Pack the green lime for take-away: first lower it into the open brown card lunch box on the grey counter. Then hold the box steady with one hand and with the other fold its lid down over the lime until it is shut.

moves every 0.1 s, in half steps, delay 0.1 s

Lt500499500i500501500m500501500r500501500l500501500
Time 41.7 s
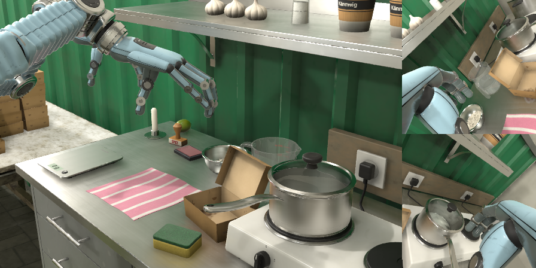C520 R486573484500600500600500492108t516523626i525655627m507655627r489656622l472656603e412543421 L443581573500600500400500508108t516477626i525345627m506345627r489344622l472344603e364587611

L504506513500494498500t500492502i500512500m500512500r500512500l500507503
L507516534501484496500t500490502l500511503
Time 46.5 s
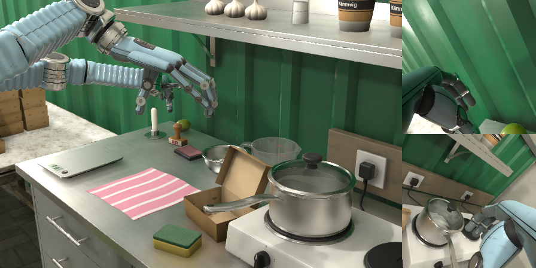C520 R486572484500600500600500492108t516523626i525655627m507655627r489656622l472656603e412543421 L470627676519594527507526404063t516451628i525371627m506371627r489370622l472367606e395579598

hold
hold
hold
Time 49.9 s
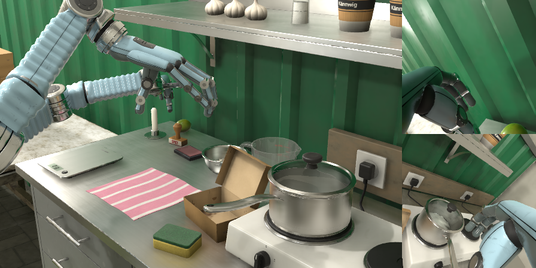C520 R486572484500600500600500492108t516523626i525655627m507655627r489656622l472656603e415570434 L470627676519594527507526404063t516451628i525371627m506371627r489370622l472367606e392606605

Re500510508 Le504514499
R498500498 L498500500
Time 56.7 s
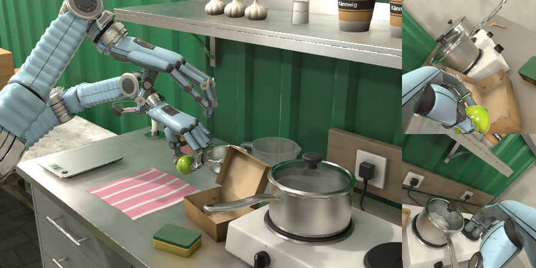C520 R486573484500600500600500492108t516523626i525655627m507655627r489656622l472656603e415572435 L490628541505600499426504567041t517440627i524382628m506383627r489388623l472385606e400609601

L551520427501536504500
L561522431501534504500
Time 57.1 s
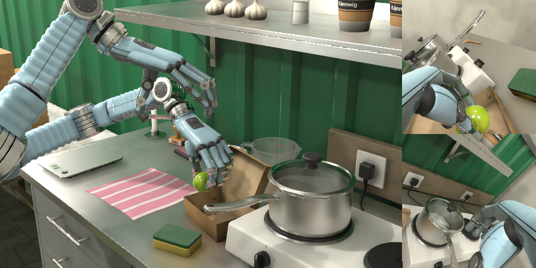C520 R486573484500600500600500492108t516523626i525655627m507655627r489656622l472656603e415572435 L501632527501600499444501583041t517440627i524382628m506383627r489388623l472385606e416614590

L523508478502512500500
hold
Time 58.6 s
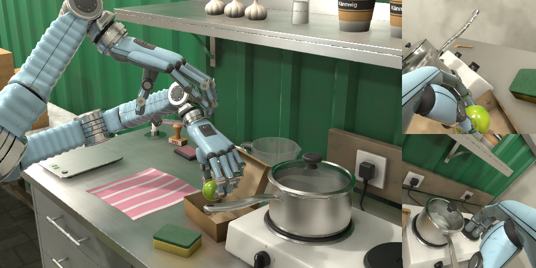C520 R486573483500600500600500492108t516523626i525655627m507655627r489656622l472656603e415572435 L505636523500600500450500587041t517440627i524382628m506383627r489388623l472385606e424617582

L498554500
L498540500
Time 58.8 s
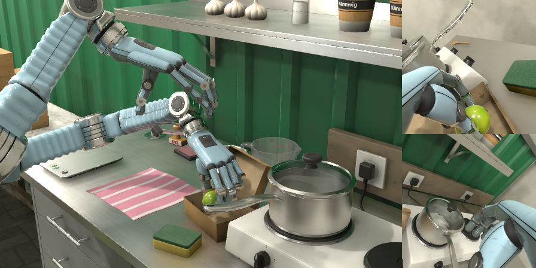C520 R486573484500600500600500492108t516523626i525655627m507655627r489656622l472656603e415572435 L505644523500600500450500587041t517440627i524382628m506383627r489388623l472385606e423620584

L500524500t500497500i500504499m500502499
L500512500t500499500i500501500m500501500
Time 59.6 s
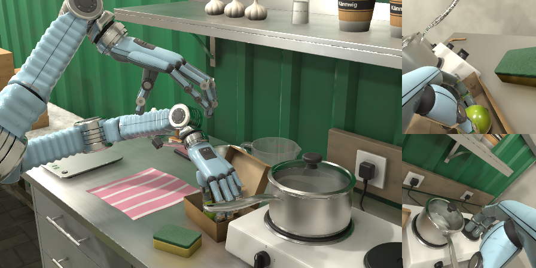C520 R486573484500600500600500492108t516523626i525655627m507655627r489656622l472656603e415572435 L505649523500600500450500587052t517445628i525376628m506377627r489381623l472378606e423622585

Lm500499500l500496500
Ll500497500
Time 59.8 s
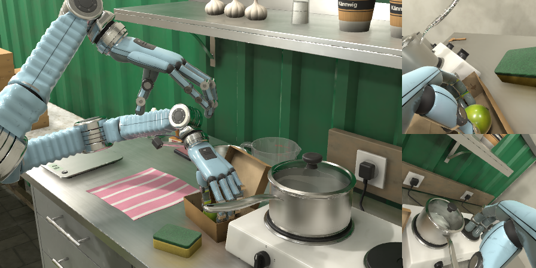C520 R486573484500600500600500492108t516523626i525655627m507655627r489656622l472656603e415572435 L505649523500600500450500587061t516449628i525372628m506372627r489371623l472370606e423622585

hold
hold
L496466497
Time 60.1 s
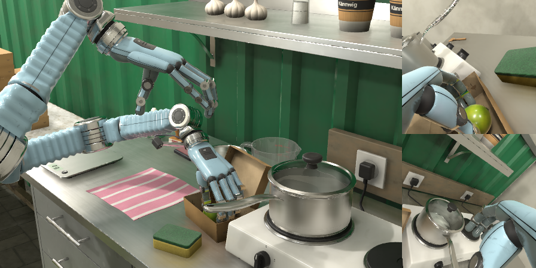C520 R486573484500600500600500492108t516523626i525655627m507655627r489656622l472656603e415572435 L505649523500600500450500587061t516449628i525372628m506372627r489371623l473369606e423622584

L494434499
L489412504498494500500
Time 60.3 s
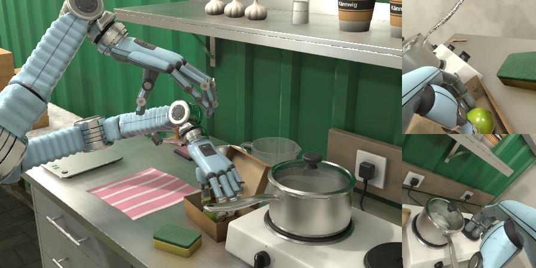C520 R486573484500600500600500492108t516523626i525655627m507655627r489656622l472656603e415572435 L504642523500600500450500587061t516449628i525372628m506372627r489371623l473369606e423619584

L484416511498486502500
L473446525494476501500
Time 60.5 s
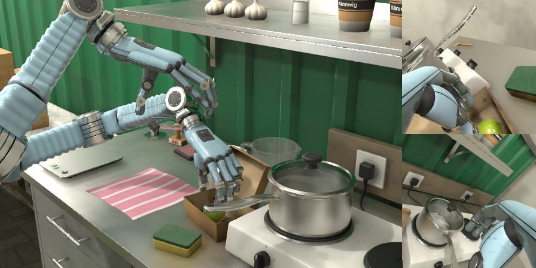C520 R486573483500600500600500492108t516523626i525655627m507655627r489656622l472656603e415572435 L503633524500600499446501584061t516449628i525372628m506372627r489371623l473369606e422615584

L464480536492468500500e437482561
L461500541489464502500
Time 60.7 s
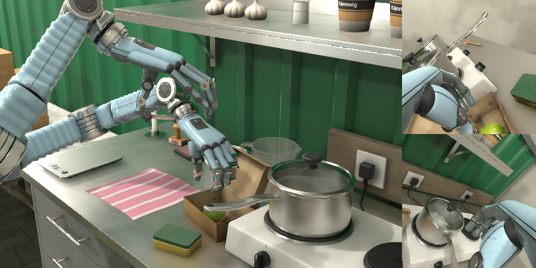C520 R486573483500600500600500492108t516523626i525655627m507655627r489656622l472656603e415572435 L499631528500600496436503577061t516449628i525372628m506372627r489371623l473369606e415613591

R498498500 L459502541489464502500
L460504539491464502500
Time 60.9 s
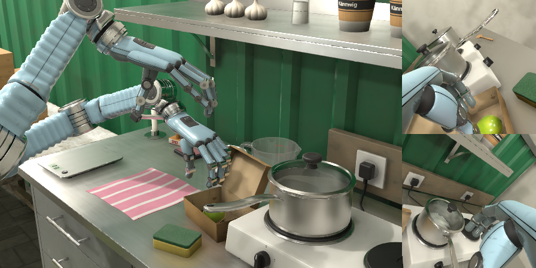C520 R486573484500600500600500492108t516523626i525655627m507655627r489656622l472656603e415571435 L494631532501600492426506567061t516449628i525372628m506372627r489371623l473369606e407612597

L462502537491464502500
R498498500 L462502537489466502500
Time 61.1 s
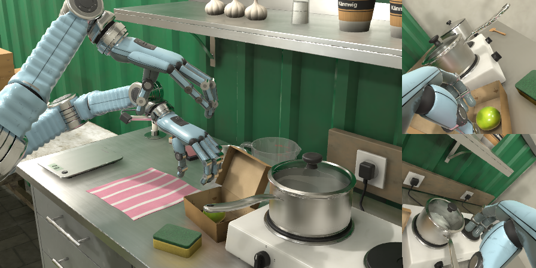C520 R486573484500600500600500492108t516523626i525655627m507655627r489656622l472656603e415571435 L491631535501599490419507559061t516449628i525372628m506372627r489371623l473369606e403610600

L462502539489466502500t500506500i500494500m500494500r500494500l500494500
L468504536487466502500t500517499i500482500m500482500r500486499l500482500
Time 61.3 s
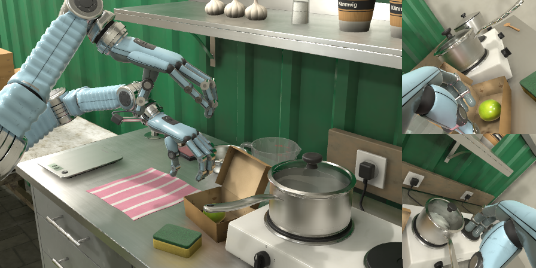C520 R486573484500600500600500492108t516523626i525655627m507655627r489656622l472656603e415571435 L486631540503599485411509544063t516450628i525371628m506371627r489370623l473367607e390606605

L475508532485466501500t500523500i500475500m500475500r500474500l500477496
L485512525482468500500t500520499m500480499
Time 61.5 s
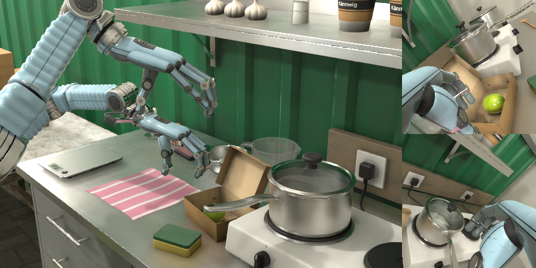C520 R486573484500600500600500492108t516523626i525655627m507655627r489656622l472656603e415571435 L484632544505598480406511532092t516463628i525355628m506355628r489356623l472350606e384603606

R502502502 L492514521478470500500t500514498i500490499l500494497
R513516517500492498500 L501516516474472499500t500509498l500500501
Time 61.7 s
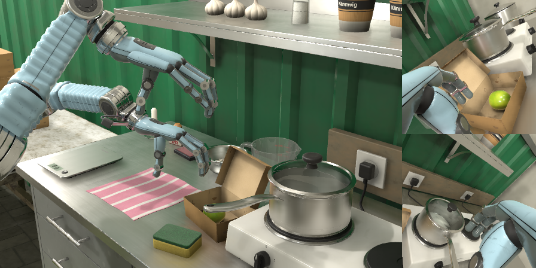C520 R486573484500600500600500492108t516523626i525655627m507655627r489656622l472656603e415571435 L483634546509596473403514520108t516474627i525346628m507346627r489345623l472344603e379601607

R528534534501484496500 L508520512472474498500m500499500l500500501
R543550549501480494500 L513522509472474496500
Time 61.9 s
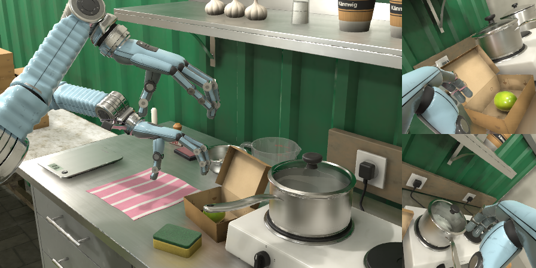C520 R489576487501600500600499497108t516523626i525655627m507655627r489656622l472656603e417574435 L484636547513592464402517508108t516478627i525345627m507345627r489344623l472344603e377600607

R549558561501476494500 L512522511472474496500t500500499
R548560565502474492500 L510520510472474496500t500499500l500499499
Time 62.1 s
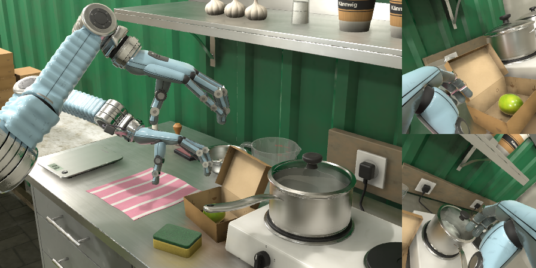C520 R494583494503600501600497506108t516523626i525655627m507655627r489656622l472656603e420578437 L486638547518588456402518497108t516478626i525345627m507345627r489344623l473346604e376600607

R549560563504474493500 L509522508472474496500
R551560561504474493500 L509522506472476496500
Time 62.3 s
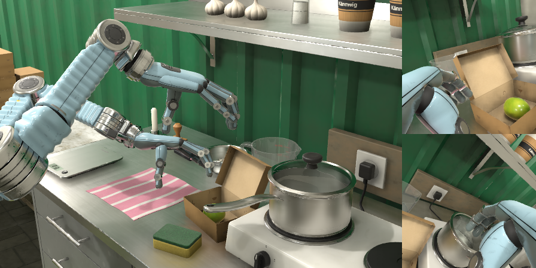C520 R498587499505600501599495513108t516523626i525655627m507655627r489656622l472656603e421580438 L486639548522584451403519488108t517476627i525345627m507345627r489344623l473346605e376600607

R553560562502474492500 L511520508472476496500
R551560563502474492500 L511522508472474496500
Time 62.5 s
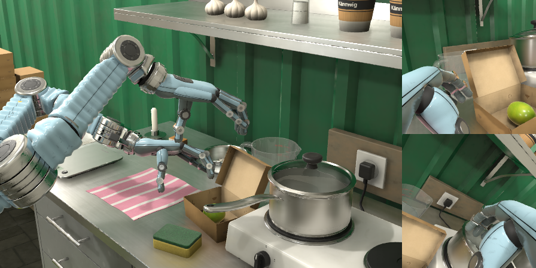C520 R505596508508600503596492525108t516523626i525655627m507655627r489656622l472656603e425587442 L488642549530577443405518475108t517477626i525345627m507345627r489344623l473346605e377601607

R551560563504474493500 L509522506470474496500
R551560563504474493500 L508522500470474496500
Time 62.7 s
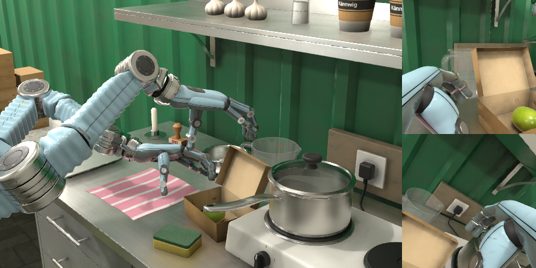C520 R509601513509600504594490533108t516523626i525655627m507655627r489656622l472656603e426589444 L489644549535572440407517467108t517477626i525345627m507345627r489344623l473346605e378602607

R549558561504476493500 L509522494472476496500
R541548549502480492500 L508518489478480498500
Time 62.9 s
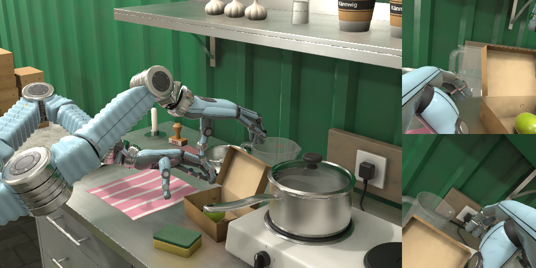C520 R515607520511599506590488542108t516523626i525655627m507655627r489656622l472656603e428594450 L491646549542564436411514456108t517477626i525345627m507345627r489344623l473346605e380605608

R530536535501486494500 L504514489484484497500
R515516517 L500508492492492498500
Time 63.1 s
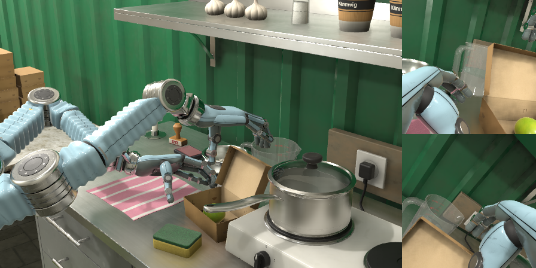C520 R519612525512599507587486548108t516523626i525655627m507655627r489656622l472656603e428598456 L492648548547559434415511449108t517477626i525345627m507345627r489344623l473346605e384609608

R505502505503498496500
L498498498500500500500
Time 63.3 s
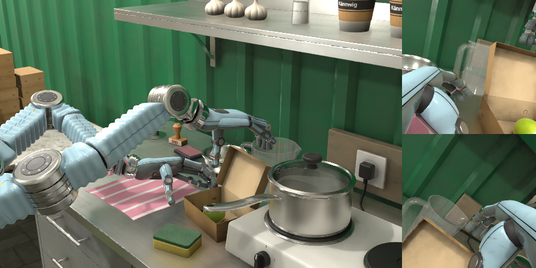C520 R520613527513599508586485549108t516523626i525655627m507655627r489656622l472656603e428599459 L492648547549557434416511447108t517477626i525345627m507345627r489344623l473346605e386611608

R500500498500500500500
hold
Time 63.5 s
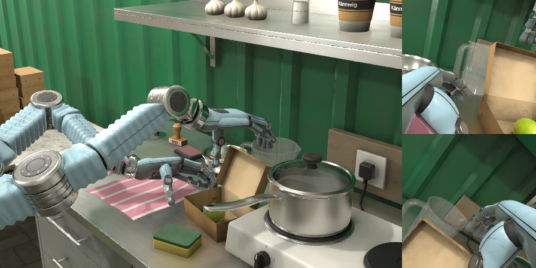C520 R521614527513599508586484549108t516523626i525655627m507655627r489656622l472656603e428599459 L492648547549557434416511447108t517477626i525345627m507345627r489344623l473346605e386611608

hold
hold
